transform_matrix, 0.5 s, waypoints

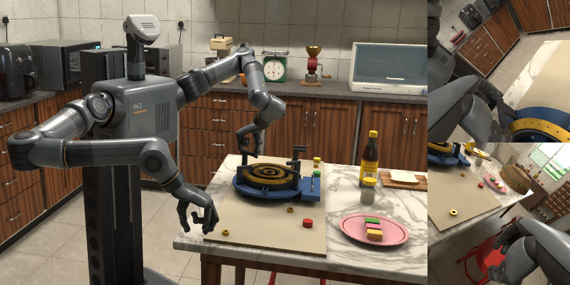R 564 -250 123, 0 0 -100, 71 70 0, 30, tips 17 23 123, 26 70 125, 6 70 124, -13 40 66. L 333 299 142, 0 0 -100, 99 12 0, 32, tips 16 -13 124, 26 -78 125, 6 -45 63, -14 -43 56. Base. Camera 1270 -1042 681, -61 74 -29, 77 64 2
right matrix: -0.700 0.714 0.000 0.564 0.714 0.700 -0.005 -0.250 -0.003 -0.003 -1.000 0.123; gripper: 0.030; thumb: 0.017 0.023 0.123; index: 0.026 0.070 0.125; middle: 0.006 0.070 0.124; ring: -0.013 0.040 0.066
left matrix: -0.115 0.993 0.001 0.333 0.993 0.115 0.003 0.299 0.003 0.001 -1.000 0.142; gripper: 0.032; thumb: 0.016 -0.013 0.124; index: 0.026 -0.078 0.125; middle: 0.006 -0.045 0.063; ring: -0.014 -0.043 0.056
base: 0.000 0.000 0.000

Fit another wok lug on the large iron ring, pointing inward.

right matrix: -0.706 0.709 0.001 0.563 0.709 0.706 -0.001 -0.250 -0.001 0.000 -1.000 0.123; gripper: 0.031; thumb: 0.017 0.023 0.124; ring: -0.013 0.040 0.067
left matrix: -0.115 0.993 0.000 0.333 0.993 0.115 0.003 0.299 0.003 0.000 -1.000 0.130; gripper: 0.016; thumb: 0.022 -0.048 0.116; index: 0.023 -0.043 0.114; ring: -0.013 -0.042 0.057
base: 0.000 0.000 0.001
